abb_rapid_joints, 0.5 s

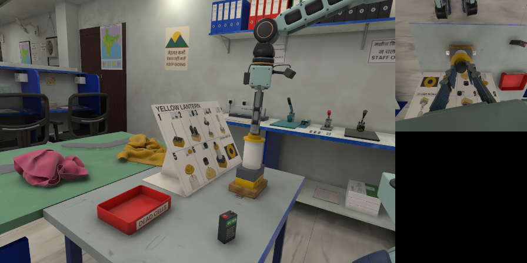R joints 5 11 6 103 -1 66 -7, 468 7 216, 1 0 -100, -16 99 0, 28. Torso joints 280. Base. Camera 317 721 337, 44 -88 -21, -89 -46 6
MoveAbsJ [4.6,10.7,6.2,102.5,-1.0,66.4,-7.2], vmax, fine, tool0;
g_MoveTo 27.8;
Set_torso [280.1];
Set_base [0.0,0.0,0.0];

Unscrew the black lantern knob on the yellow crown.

MoveAbsJ [10.3,11.1,13.0,102.3,-3.1,66.7,-73.5], vmax, fine, tool0;
g_MoveTo 0.2;
